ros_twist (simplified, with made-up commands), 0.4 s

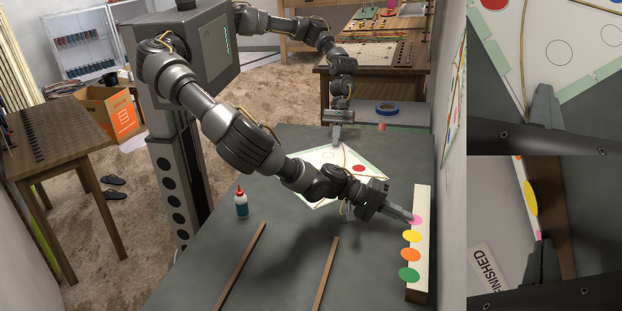R 719 -278 51, 92 -5 -39, -39 2 -92, 1. L 487 142 16, -4 -57 -82, -100 6 1, 0. Base. Camera 651 -1077 713, -38 78 -50, 92 36 -14

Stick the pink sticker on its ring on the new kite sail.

right_twist: {linear: {x: 0.008, y: 0.000, z: 0.040}, angular: {x: 0.00, y: 0.00, z: 0.00}}
right_gripper: {position: 0.000}
left_twist: {linear: {x: 0.000, y: 0.000, z: 0.000}, angular: {x: 0.00, y: 0.00, z: 0.00}}
left_gripper: {position: 0.000}
cmd_vel: {linear: {x: 0.000, y: 0.000}, angular: {z: 0.000}}
